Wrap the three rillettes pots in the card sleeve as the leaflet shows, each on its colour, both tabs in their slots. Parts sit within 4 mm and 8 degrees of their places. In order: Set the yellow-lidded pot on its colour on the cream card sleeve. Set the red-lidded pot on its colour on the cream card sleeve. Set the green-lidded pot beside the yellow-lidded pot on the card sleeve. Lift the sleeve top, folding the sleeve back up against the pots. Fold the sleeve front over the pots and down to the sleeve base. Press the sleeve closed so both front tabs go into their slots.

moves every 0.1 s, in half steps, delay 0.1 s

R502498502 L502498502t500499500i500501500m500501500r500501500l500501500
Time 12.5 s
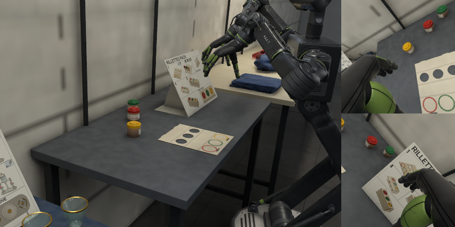C520 R560580667499600500401499514096t515488623i521606624m504606625r487607622l472604602e615512733 L554574579501600500599499485096t515512623i521394624m504394625r487393622l472396602e603560512

L494504509t500496501i500505501m500505500r500505500l500503502
L482514519500502500500t500495501i500507501r500505500
L465526531t500494501i500506501m500505500r500505500
L450538542500504500500t500497501i500501500m500501500r500504500l500504502
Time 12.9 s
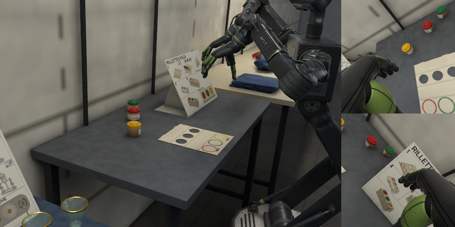C520 R560580667500600500401500514096t515488623i521606624m504606625r487607622l472604602e615512733 L551577582501600500599499484093t515508624i521401625m504398625r488398622l472398604e601561513

L442546551500504502500t500493501i500503500m500502500
R504498501 L437548556500504502500t500499500i500499500m500501500r500502500
L434550557500504502500t500495501i500502501m500502500
L432552557500504502500t500502500i500501500m500501500
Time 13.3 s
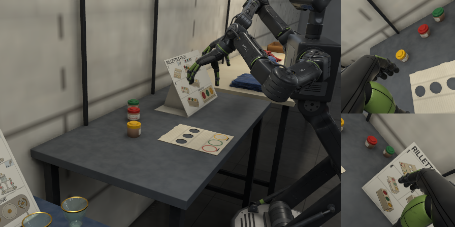C520 R560580667500600500401500514096t515488623i521606624m504606625r487607622l472604602e615512733 L537587592501600500598499481086t515503625i521402626m504400625r488402622l472402605e591566521

L432552557500506502500t500496500i500504500m500501500
L432552557t500492500i500505500m500502500
L432552557502504502500t500489501i500505501m500503500e462520553
L432552557502504502500t500506499i500496500m500501500
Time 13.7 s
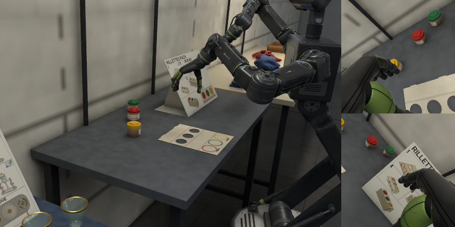C520 R560580667500600500401500514096t515488623i521606624m504606625r487607622l472604602e615512733 L523599604501600500597499478076t515496625i521407626m504402625r488402622l472402605e581572532

L432550557500506502500
L432552557
L432550557502504502500
L433550555502504502500
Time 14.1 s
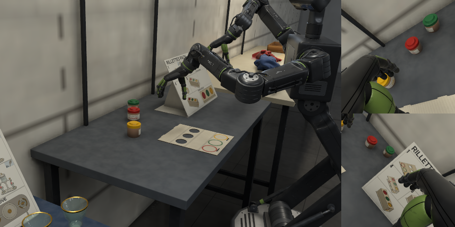C520 R560580667500600500401500514096t515488623i521606624m504606625r487607622l472604602e615511733 L508611617501600500597499474086t515503625i521403626m504403625r488402622l472402605e573576545

L438548552500504502500
L443544547499504504500
L453534539501504504500
L465524527
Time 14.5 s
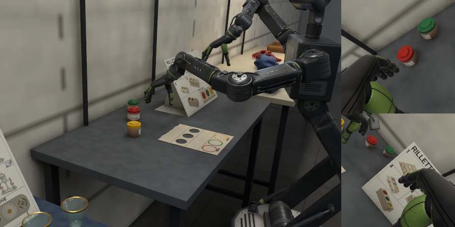C520 R560580667500600500401500514096t515488623i521606624m504606625r487607622l472604602e615511733 L495621627501600499596499471086t515504624i521402626m504403625r488402622l472402605e568580560

L480512516
hold
hold
L502498498
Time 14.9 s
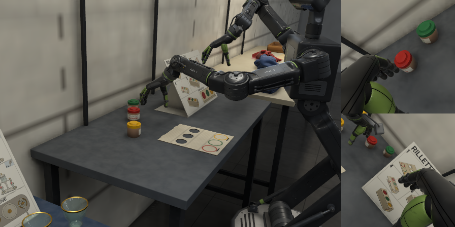C520 R560580667500600500401500514096t515488623i521606624m504606625r487607622l472604602e615511733 L491624630500600500596500470086t515504624i521402626m504403625r488402622l472402605e567581567

hold
hold
L502496498
hold
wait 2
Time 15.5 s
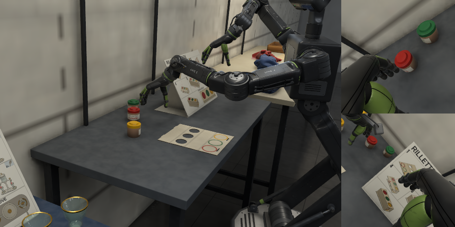C520 R560580667500600500401500514096t515488623i521606624m504606625r487607622l472604602e615511733 L491624630500600500596500470086t515504624i521402626m504403625r488402622l472402605e567581567

B500503499
R502498500 B501512496
B503523491
L502498492 B505534486
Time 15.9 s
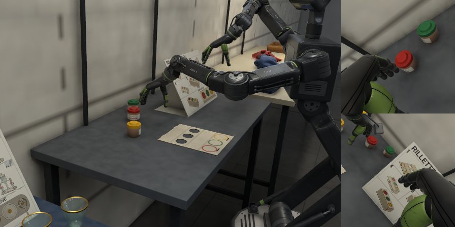C520 R560580666499600499401499515096t515488623i521606624m504606625r487607622l472604602e615511731 L490623630499600500595500470086t515504624i521402626m504403625r488402622l472402605e566581565

B506544483
B507552481
B507557479
B508559477
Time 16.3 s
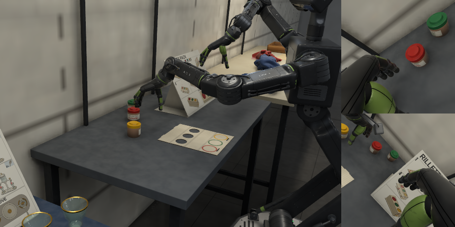C520 R555580651500600500402500520096t515488623i521606624m504606625r487607622l472604602e614511715 L484624618500600500594500465086t515504624i521402626m504403625r488402622l472402605e558581552

B508559477
B508557478
B507553480
B506547482
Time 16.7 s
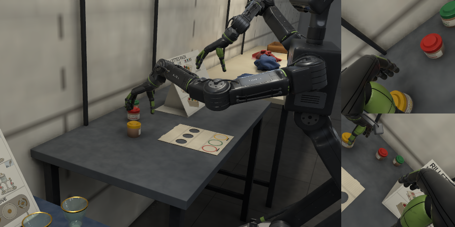C520 R550580634500600500404500527096t515488623i521606624m504606625r487607622l472604602e613511695 L476624606500600500591500459086t515504624i521402626m504403625r488402622l472402605e545581535

B505538486
B504527490
B502516494
hold
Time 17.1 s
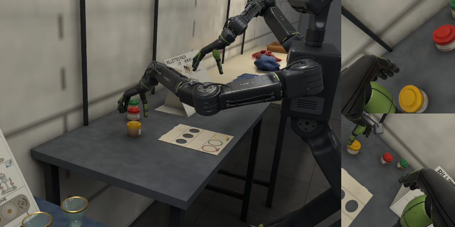C520 R545580623500600501405500531096t515488623i521606624m504606625r487607622l472604602e611512681 L471624598500600501589500455086t515504624i521402626m504403625r488402622l472402605e536581524

hold
hold
hold
hold
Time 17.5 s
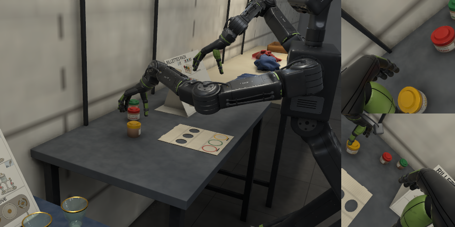C520 R546580625499600500405499531096t515488623i521606624m504606625r487607622l472604602e611511680 L471623600499600500589500455086t515504624i521402626m504403625r488402622l472402605e535581524

hold
hold
hold
hold
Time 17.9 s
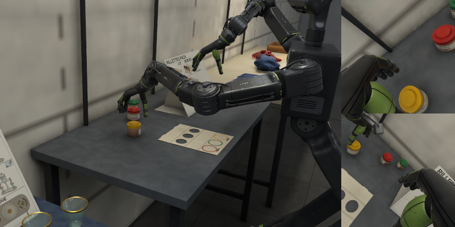C520 R545580624500600500405500531096t515488623i521606624m504606625r487607622l472604602e610511679 L471624599500600500589500455086t515504624i521402626m504403625r488402622l472402605e535581523

L502514494t500495500i500503500m500505500r500505500
L503534488
L501548488i500503499r500504500
L500552492t499500500i500500499m500501500l500502501
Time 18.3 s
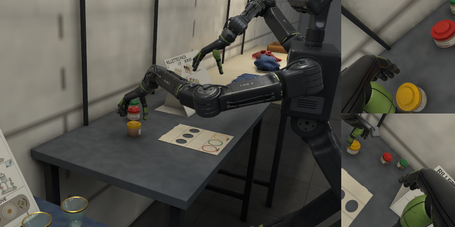C520 R545580624500600500405500531096t515488623i521606624m504606625r487607622l472604602e610511679 L471629598500600500589500455078t515499624i521405626m504407625r488406622l472402605e536583523

L502546498t500495500i500501500m500502500l501504502
L504536500t500499500i500502500m499500500
L502518500i500502500m500499500
Lt500502500m500499500
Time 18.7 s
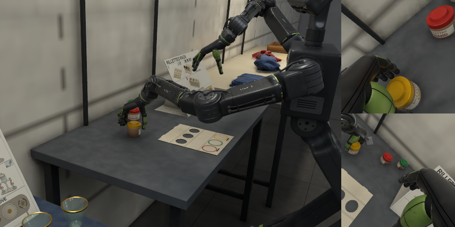C520 R545580624500600500405500531096t515488623i521606624m504606625r487607622l472604602e610511679 L471638597500600500589500455074t515497625i521408625m504408625r488407622l473405607e537587523

L502496500
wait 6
Lt500489500i500513500m500512500r500512500l500511502
L502496500
Lt500489500i500511500m500512500r500512500l500507501
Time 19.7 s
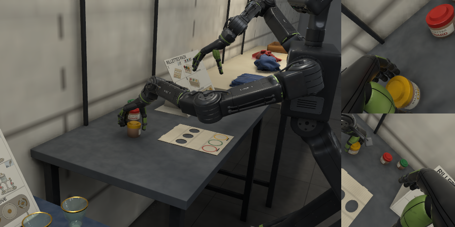C520 R545580624500600500405500531096t515488623i521606624m504606625r487607622l472604602e610511679 L471638597500600500589500455070t515496625i521411625m504410625r488410622l473409608e538588523

Lt500497500m500505500r500505500l500504500
Lt500501500i500501500m500500499r500506500l500506500
Lt500492499i500504499m500501499
Lt501483498i500508499m500503499
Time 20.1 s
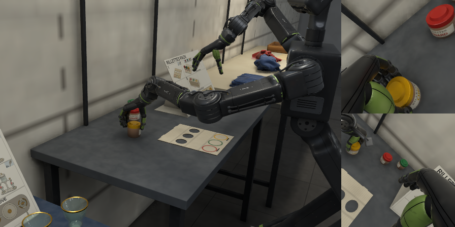C520 R545580624500600500405500531096t515488623i521606624m504606625r487607622l472604602e610511679 L471638597500600500589500455054t515489625i521420625m504420625r488422622l473420609e537588523

Lt501478497i500510499m500505500
Lt501481497m500506499
Lt501482497i499513498m500509499r500503500l500503500
Lt501485498i499513499
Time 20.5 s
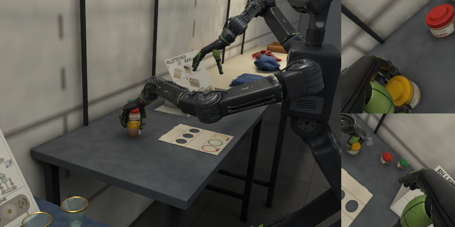C520 R545580624500600500405500531096t515488623i521606624m504606625r487607622l472604602e610511679 L471638597500600500589500455050t515485624i521420625m504419625r488425622l473422609e538588523

Lt501487498i499512499m501508499
Lt501487498i500509499m501506499
R494500506t500505501i500495501m500495500r500495500l500497502 L504486498t500489499i500507499m501504499
R479506517 L506466498t500490499
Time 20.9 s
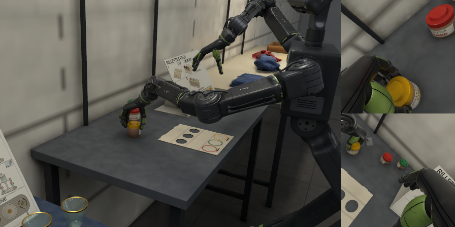C520 R545580624500600500405500531096t515488623i521606624m504606625r487607622l472604602e610511679 L471638597500600500589500455051t515487624i521422625m504421625r488428622l473425609e538588523

R463510530t500505501i500493501m500495500r500495500l500497502 L518448501t500491499i500506499
R448516542t500504500m500495500r500496500l500496502 L542440502
R436518551t500507501m500499500e482528509 L568450503e497486470
R427520555t500502500m500498500r500498500e478530507 L590470506m500503500e502496466
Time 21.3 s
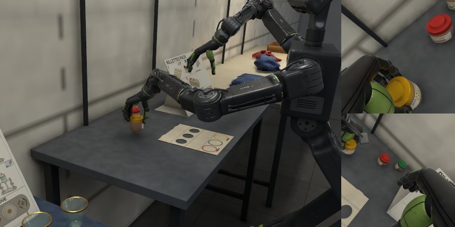C520 R537582630500600500405500531089t515494624i521598626m504600625r488600622l472600605e608515682 L475630597500600500589501455051t515488624i522422625m504421625r488428622l473425609e537585520

R429520555e474530505 L604488505
R436518551 L606496505
R446514542m500499500 L608498507
R461510530 L608502507
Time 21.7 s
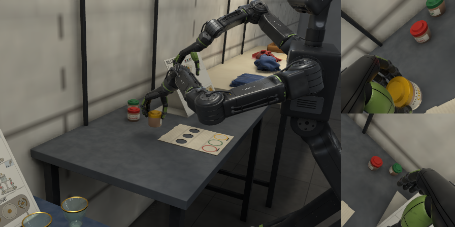C520 R522586641500600500405500531086t515497624i521597626m504598625r488598622l472598606e604521683 L495625598499600501589501455051t515488624i522422625m504421626r488428622l473425609e538586513

R477504517 L608500507
R492500506 L608500505
L608500507e503516514
L608500507e501512522
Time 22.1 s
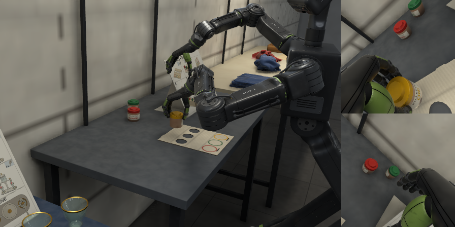C520 R516588646500600500405500531086t515497624i521597626m504598625r488598622l472598606e601524683 L518626600499600501589501455051t515488624i522422625m504421626r488428622l473425609e540590512

L608500507
L606498507t502491500i499505500m500504499
L606500507
L608500507
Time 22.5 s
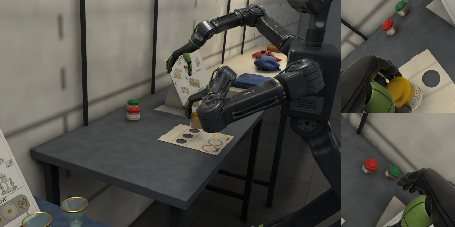C520 R516588646500600500405500531086t515497624i521597626m504598625r488598622l472598606e601525683 L540626601499600501589501455051t515488624i521422625m504421626r488428622l473425609e540594517

L598506506e505512556
L584516506t499490499e498492552
L558526505e492482536
L530534501e495490514
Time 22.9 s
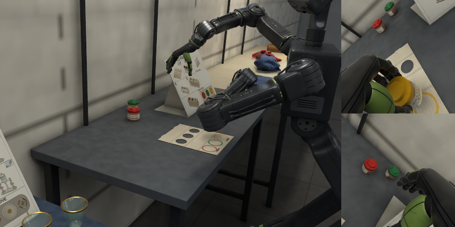C520 R516588646500600500405500531086t515497624i521597626m504598625r488598622l472598606e601525683 L560628603499600501589501455051t516488625i521421626m504421625r488428622l473425609e541597529

L508528498e500498500
hold
L502500498
hold
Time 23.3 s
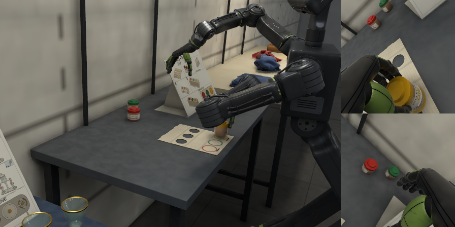C520 R516588646500600500405500531086t515497624i521597626m504598625r488598622l472598606e601525683 L564634603500600500589500455051t515487625i521421626m504421625r488428622l473425609e541596530

Lt500491499
hold
hold
R504496496
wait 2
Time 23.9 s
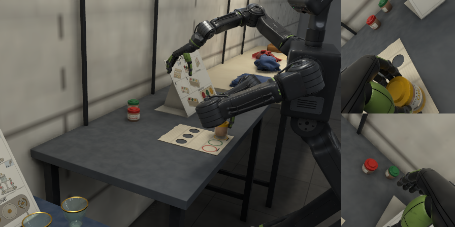C520 R516588646500600500405500531086t515497624i521597626m504598625r488598622l472598606e601525683 L564633603500600500589500455051t515488625i521421626m504421625r488428622l473425609e541596530

hold
L502508496
L502518494t500492499
L502520494
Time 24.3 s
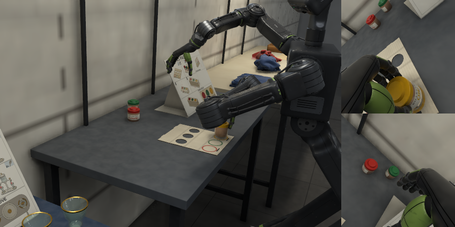C520 R516588646500600500405500531086t515497624i521597626m504598625r488598622l472598606e601524683 L564635603500600500589500455051t515488624i521421626m504421625r488428622l473425609e541596530

L502514496
hold
Lt500490499
hold
Li500506499
R502494500 L500504498t500493500i500504500m500502500
R504476506 L500502498t500498500i500501500m500501500
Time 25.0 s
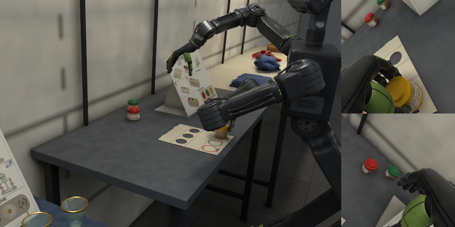C520 R516588646500600500405500531086t515497624i521597626m504598625r488598622l472598606e601525683 L565637602500600500589500455051t515488624i521422625m504421625r488428622l473425609e542598529

R507454516e518482503 Lt500501500i500499500m500499500r500499500l500499500
R511430527 L502500498t500503500i500497500m500497500r500496500l500496500
R512414535 L502496498t500505500i500495500m500495500r500494500l500494500
R514408535 L502478498t500515500i500483500m500484500r500478500l500484498
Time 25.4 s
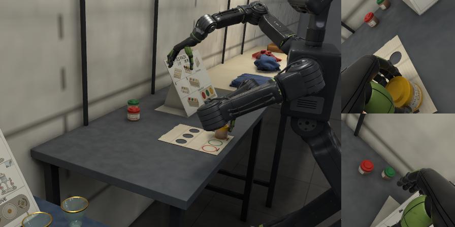C520 R517580649499600500405500531086t515497624i521597626m504598625r488598622l472598606e605521684 L564638602500600500589500455055t515490624i521420626m504420625r488426622l473424609e542598529

R513414533 L500456500i500484500m500484500r500480500l500483497e489476512
R511430527 L492436504t500509500r500484499e477446517
R507452516 L479428511e467416517
R504474508 L451448528l500498499e472418507
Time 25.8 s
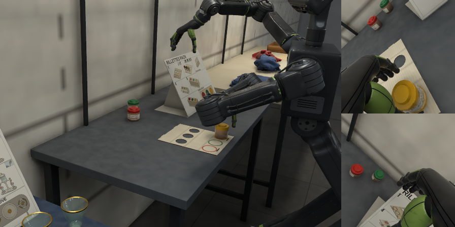C520 R520562656499600500405500531086t515497624i521597626m504598625r488598622l472598606e611518686 L564630603500600500589500455086t515504624i521403626m504403625r488405622l472405607e539592531

L422476545r500499500l500498499e484448497
L408492550l500499500e492474494
L408496550e496484502
L408498552l500499500e498488510
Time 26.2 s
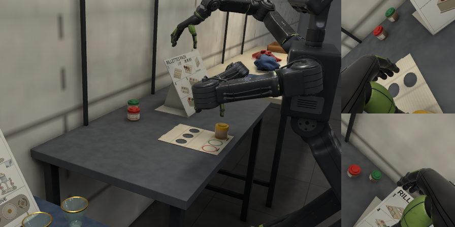C520 R520559658500600500405500531086t515497624i521597626m504598625r488598622l472598606e612518686 L549623611500600500589500455087t515504624i521403626m504402625r488402621l472403606e535580532

L408498552e499490516
L408498552
L408500552
L408500552
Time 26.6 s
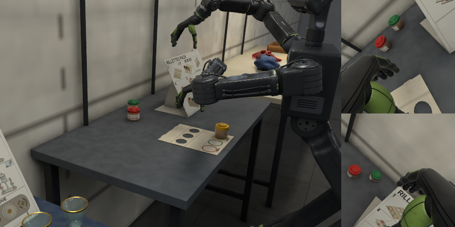C520 R520559658500600500405500531086t515497624i521597626m504598625r488598622l472598606e612518686 L529623623501600499589499455087t515504624i521403626m504402625r488402621l472403606e535577536

L410498550
L416498546e510488548
L426500541
L443500531
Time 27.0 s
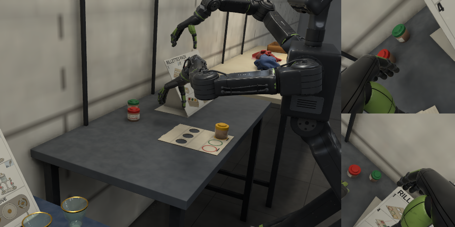C520 R520559658500600500405500531086t515497624i521597626m504598625r488598622l472598606e612517686 L509623634501600500589499455087t515504624i521403626m504402625r488402621l472403606e537575545

L461500520
L482498509
hold
hold
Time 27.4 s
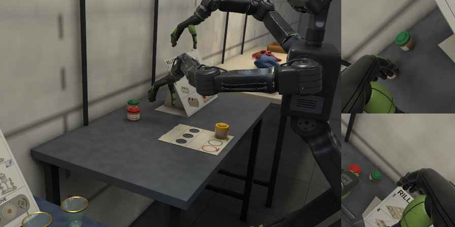C520 R520559658500600500405500531086t515497624i521597626m504598625r488598622l472598606e612517686 L500623640500600500589500455087t515504624i521403626m504402625r488402621l472403606e539574552

hold
L500500498500502500500
hold
L502498498 B503501500
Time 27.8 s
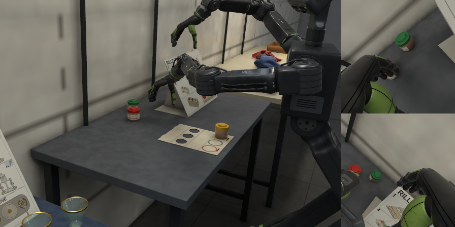C520 R520559658500600500405500531086t515497624i521597626m504598625r488598622l472598606e612517686 L500623640500600500589500454087t515504624i521403626m504402625r488402621l472403606e539574552

B511503500
B523505500
R492502496500500498500 B535507500
R490504498 B543510500
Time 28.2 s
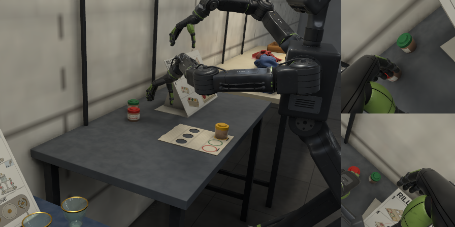C520 R517558658499600500405499531086t515497624i521597626m504598625r488598622l472598606e607517686 L496623640499600500589501454087t515504624i521403626m504402625r488402621l472403606e534574553

B546511500
B545510500
B540509500
B532507500
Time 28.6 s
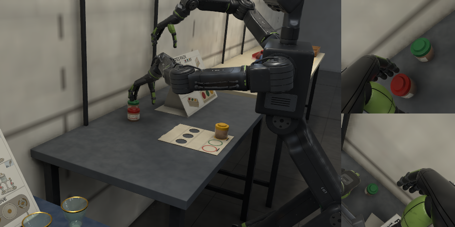C520 R494560660501600500405501531086t515497624i521597626m504598625r488598622l472598606e588517688 L475624642500600500589500454087t515504624i521403626m504402625r488402621l472403606e515574554

R512492497 B520505500
B508502500
hold
hold
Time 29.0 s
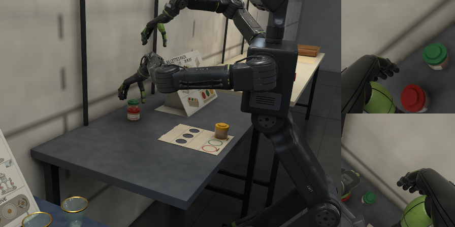C520 R485560661500600500405500531086t515497624i521597626m504598625r488598622l472598606e579517689 L465624643500600500589500454087t515504624i521403626m504402625r488402621l472403606e505574555

hold
hold
hold
hold
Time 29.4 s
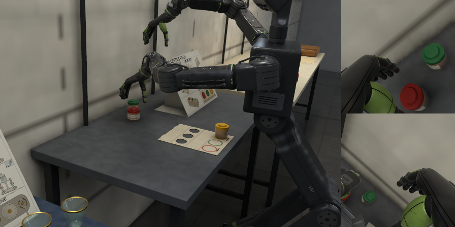C520 R487559661500600500405500531086t515497624i521597626m504598625r488598622l472598606e579517689 L467623643500600500589500454087t515504624i521403626m504402625r488402621l472403606e505574555

hold
hold
hold
L502516496t500495500i500504500m500505500r500505500l500503502
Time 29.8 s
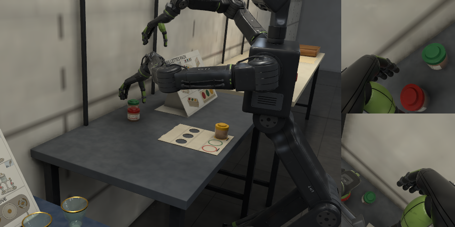C520 R486559661500600500405500531086t515497624i521597626m504598625r488598622l472598606e578517689 L466623643500600500589500454087t515504624i521403626m504402625r488402621l472403606e505574555

L502536494
L502550494t500496500i500504500
L500552494t500497500i500501500
L502546496t500492500i500504500m500503500
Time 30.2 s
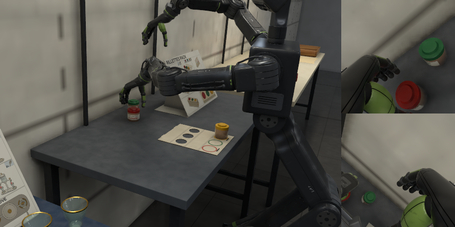C520 R486559661500600500405500531086t515497624i521597626m504598625r488598622l472598606e578517689 L466630642500600500589500454078t515500625i521407626m504407625r488406621l472406607e506578555

L502534498t500498500i500501500m500501500
L502518498t500502500
Li500498500
hold
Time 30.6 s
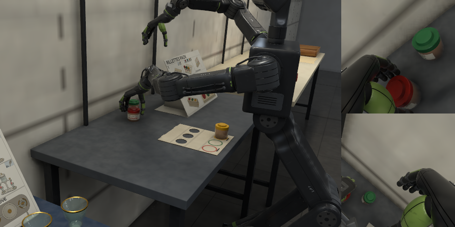C520 R486559661500600500405500531086t515497624i521597626m504598625r488598622l472598606e578517689 L467638642500600500589500454073t515496625i521409626m504408625r488407621l472406607e507582555

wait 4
L500496496
hold
hold
hold
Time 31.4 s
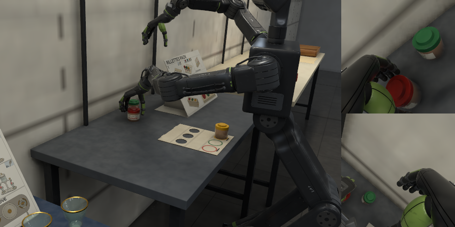C520 R486559661500600500405500531086t515497624i521597626m504598625r488598622l472598606e578517689 L467638642500600500589500454075t515498625i521408626m504408625r488407621l472406607e507582555

Lt500489500i500511500m500512500r500513500l500511502
hold
Lt500490500i500510500m500511500r500512500
Lt500498500l500505500
Lt500498500i500504500m500499500
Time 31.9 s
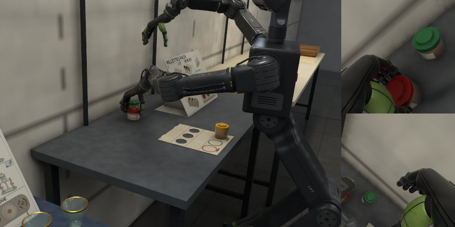C520 R486559661500600500405500531086t515497624i521597626m504598625r488598622l472598606e578517689 L466638642500600500589500454054t515488625i521418626m504419625r488419621l472416609e507582555

Lt500494499m500501499r500504500l500505500
Lt500486498i500506499m500504499r500503500
Lt501479497i500510499m500506499
Lt501482497
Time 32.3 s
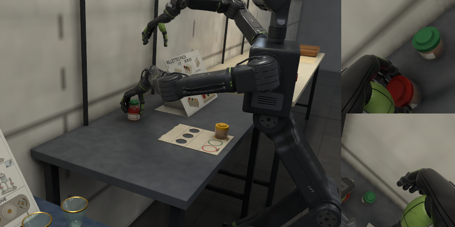C520 R486559661500600500405500531086t515497624i521597626m504598625r488598622l472598606e578517689 L467638642500600500589500454052t515487624i521420626m504420625r488424621l472422609e507582555

Lt501482497i499512498m501509499r500503500l500503500
Lt501485498m501508499
Lt501487499i499510499r500503500
Lt501488499i500508499m500506499l500501500
